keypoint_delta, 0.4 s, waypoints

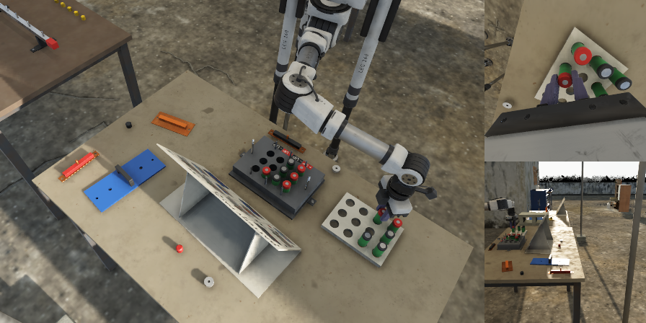R 448 974 524, 0 100 -1, 10 -1 -100, 25. Base. Camera 1839, 3 81 58, 100 -3 0

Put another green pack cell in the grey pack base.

R469424516503499476498499525 B500500500
